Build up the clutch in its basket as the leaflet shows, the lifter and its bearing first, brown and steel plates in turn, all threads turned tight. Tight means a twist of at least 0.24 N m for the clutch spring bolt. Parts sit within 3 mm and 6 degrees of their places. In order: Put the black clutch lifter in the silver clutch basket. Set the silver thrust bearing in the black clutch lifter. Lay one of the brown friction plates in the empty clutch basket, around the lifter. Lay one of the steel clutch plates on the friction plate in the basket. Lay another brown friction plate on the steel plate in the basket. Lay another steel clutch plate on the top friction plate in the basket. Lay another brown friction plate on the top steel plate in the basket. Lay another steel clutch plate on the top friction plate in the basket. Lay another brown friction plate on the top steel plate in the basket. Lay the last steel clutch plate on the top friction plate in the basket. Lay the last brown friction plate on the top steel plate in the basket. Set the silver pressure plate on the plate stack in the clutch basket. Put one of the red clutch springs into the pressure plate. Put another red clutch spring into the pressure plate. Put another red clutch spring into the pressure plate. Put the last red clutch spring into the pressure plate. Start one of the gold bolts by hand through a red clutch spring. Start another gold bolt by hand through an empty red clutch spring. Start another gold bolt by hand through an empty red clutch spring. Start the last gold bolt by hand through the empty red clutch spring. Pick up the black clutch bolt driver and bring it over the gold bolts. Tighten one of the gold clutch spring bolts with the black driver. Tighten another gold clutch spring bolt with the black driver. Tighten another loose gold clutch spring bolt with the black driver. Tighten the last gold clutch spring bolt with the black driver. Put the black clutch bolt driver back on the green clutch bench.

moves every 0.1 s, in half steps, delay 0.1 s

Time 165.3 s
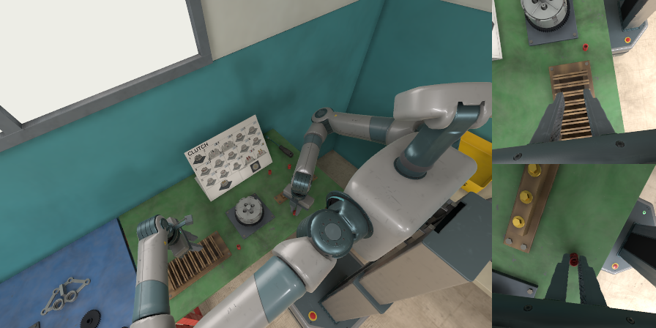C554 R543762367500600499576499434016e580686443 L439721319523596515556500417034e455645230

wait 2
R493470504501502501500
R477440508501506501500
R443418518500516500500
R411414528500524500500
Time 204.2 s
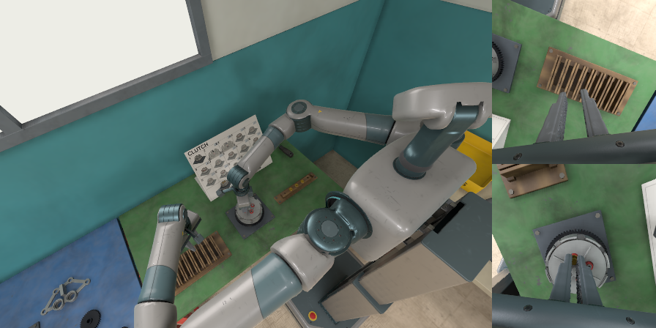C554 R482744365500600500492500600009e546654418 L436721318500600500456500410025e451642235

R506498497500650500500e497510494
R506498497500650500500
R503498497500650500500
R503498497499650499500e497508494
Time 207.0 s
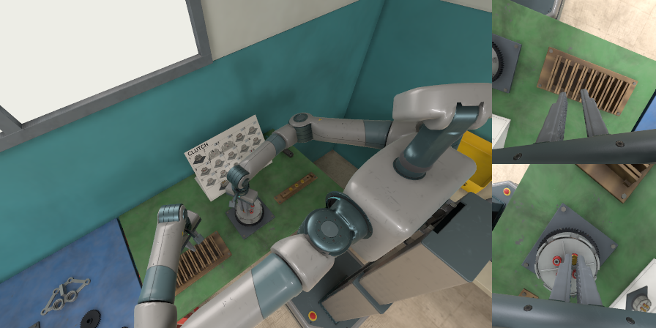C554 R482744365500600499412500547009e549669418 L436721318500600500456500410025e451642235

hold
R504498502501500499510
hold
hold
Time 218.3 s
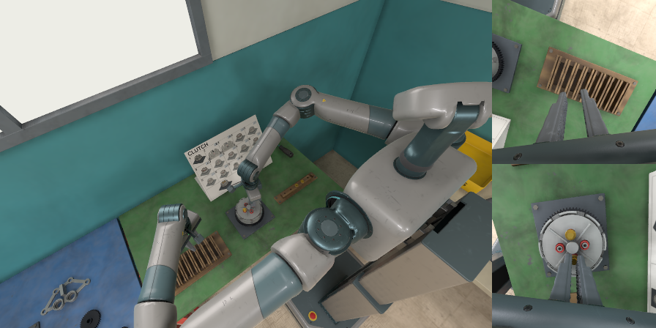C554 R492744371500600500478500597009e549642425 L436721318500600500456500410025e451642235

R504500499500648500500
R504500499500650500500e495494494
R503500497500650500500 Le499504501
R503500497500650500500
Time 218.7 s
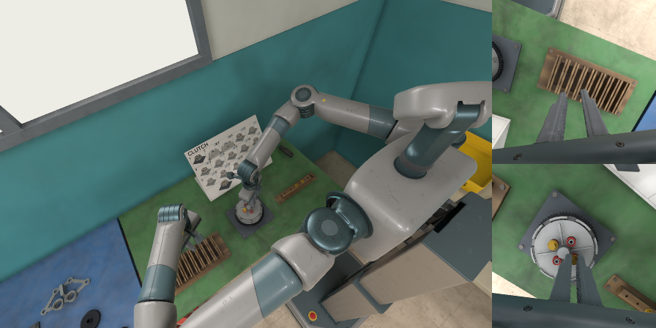C554 R492744371500600500555500583009e549642425 L437721318500600500456500410025e451642235

R503500497500650500500
R503500497500650500500e501528501
R503500497500650500500
R503500497500650500500
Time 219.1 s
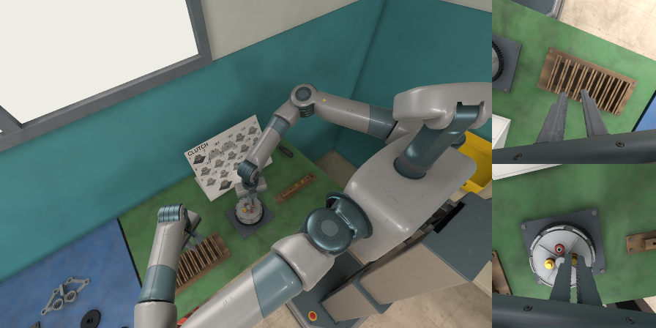C554 R492744371500600500599500516009e549641424 L437721318500600500456500410025e451642235

R501500499500650500500
R501500499500650500500
R501500499500650500500e499512499
R501500499500650500500 Le499504501
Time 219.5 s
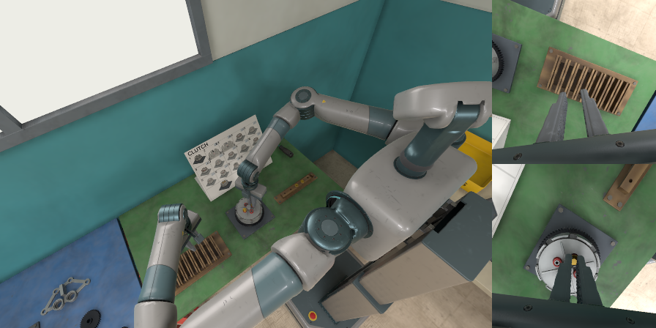C554 R492744371500600500579500439009e550645425 L437721318500600500456500410025e451642235

R501500499500650500500
R501500499500650500500
R501500499500650500500
R500500500500650500500e501506499
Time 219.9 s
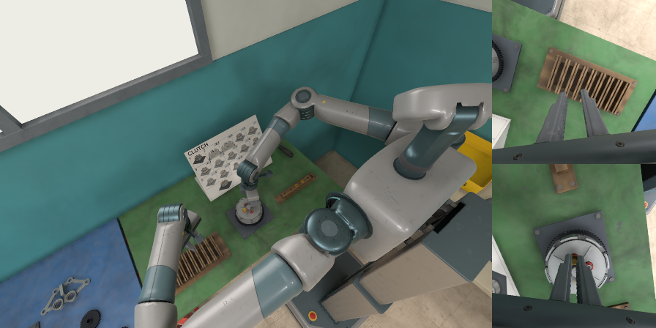C554 R492744371501600500509500400009e550645425 L437721318500600500456500410025e451642235

R501500501500650500500 Le499498501
R501500501501650501500e497500497
R503500500501650501500 Le499510501
R503500500501650501500
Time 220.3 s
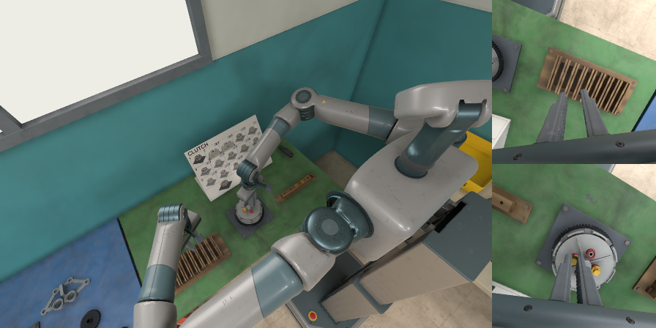C554 R492744371501600500433500425009e550646426 L437721318500600500456500410025e451642235

R503500500501650501500
R503500500500650500500e499504499
R504500502500642500500 Le499500501
R504500502500604500500
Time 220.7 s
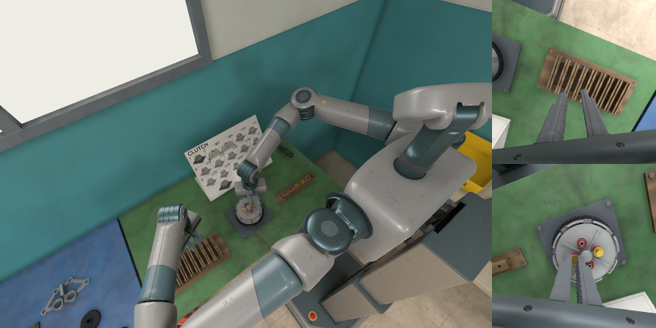C554 R492744371501600500400501498009e550645426 L437721318500600500456500410025e451642235

hold
hold
hold
hold
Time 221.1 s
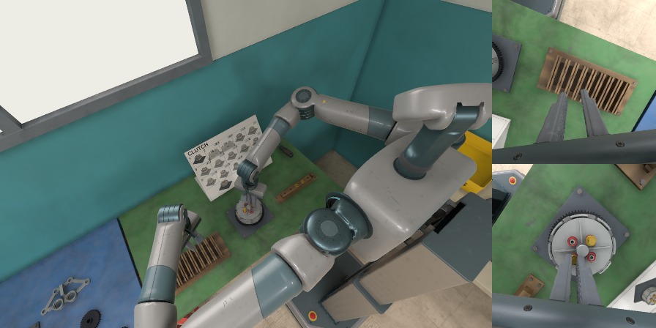C554 R492744371500600500409501542009e550645426 L437721318500600500456500410025e451642235

hold
R503498500
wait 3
R503498500500500500510
hold
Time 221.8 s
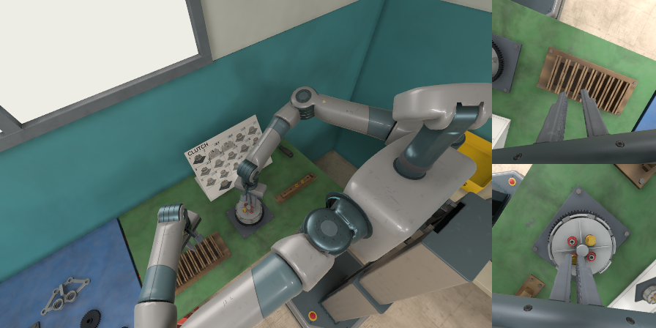C554 R492744371500600500409501542014e550645426 L437721318500600500456500410025e451642235

hold
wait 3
R508478503501486501500
R517460509501466501500
R531462518501430501500
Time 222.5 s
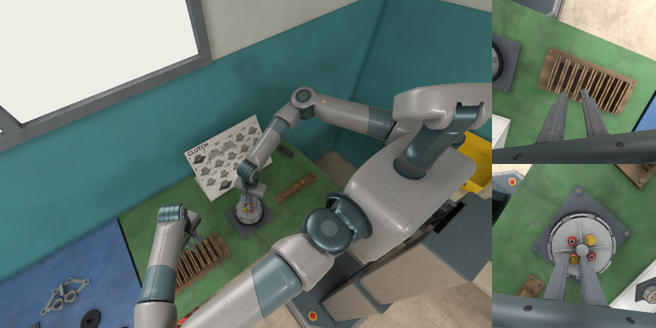C554 R492743371501600500409501541019e550644426 L437721318500600500456500410025e451642235

R545480524500396500500e524482535
R553498530499370499500e530492541
R558506533499358499500e533494543
R558508533500354500500e533496541
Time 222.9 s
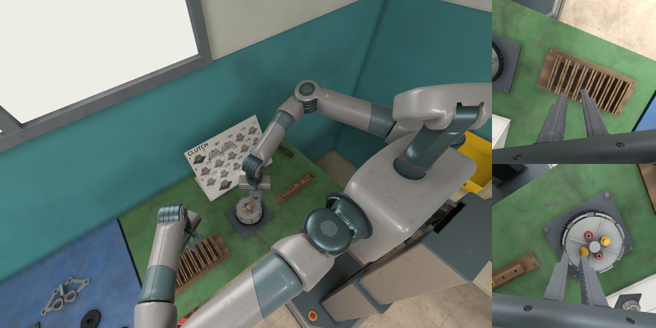C554 R498739375500600500400500495019e554640431 L437721318500600500456500410025e451642235

R560510534500352500500e533498541
R560510534500350500500e534498539
R560510534500350500500e533496535
R558510533500350500500e534494536
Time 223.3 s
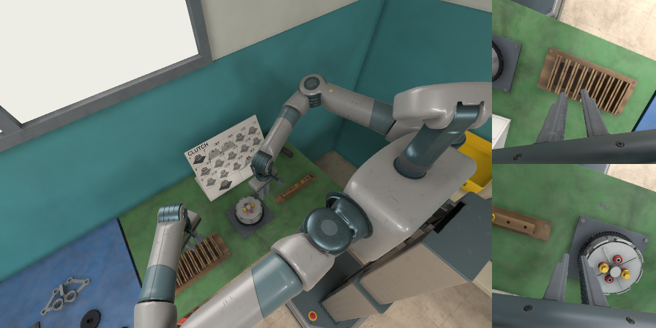C554 R506741380500600500434500425019e559639438 L437721318500600500456500410025e451642235

R560510532500352500500e532490531 Le499504501
R560510534500352500500e533484532
R560512534500352500500 Le499506501
R560510534501350499500
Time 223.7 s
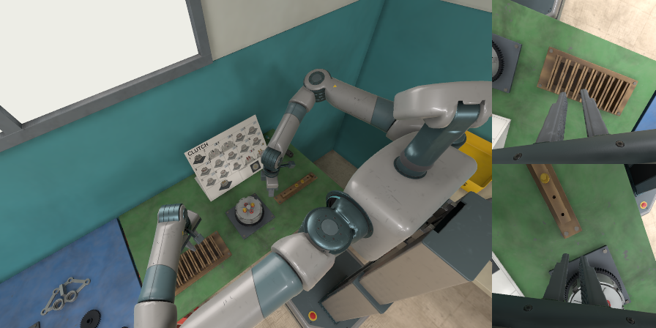C554 R515743385500600499510500401019e565638444 L437721318500600500456500410025e451642235

R558512533500350500500e530486524
R558508533500350500500e530480524 Le499504501
R560508534500352500500e532476525
R560508534500352500500e530474524
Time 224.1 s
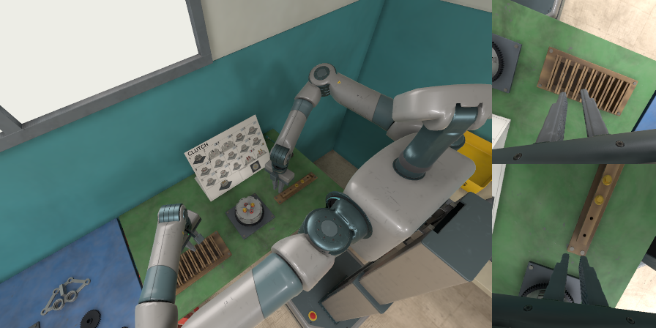C554 R524745390500600500580500440019e571635448 L437721318500600500456500410025e451643234

R561512533500352500500 Le497496503
R560512534500350500500
R558510533500350500500
R558508533500350500500e526470514
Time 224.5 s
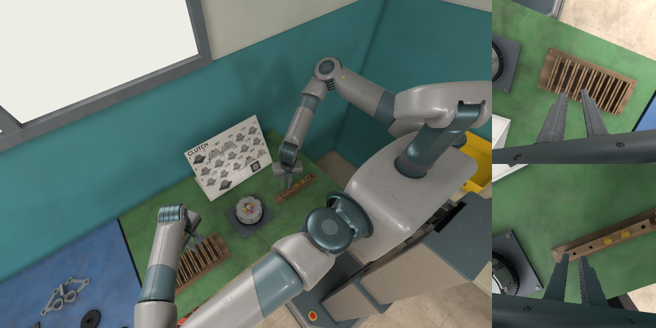C554 R534747396500600500599500516019e576631452 L437721318500600500456500410025e451642235

R558510533500352500500e521464511
R560510534500352500500e518460508
R558512533500356500500e517468506
R551524529500374500500e528504518
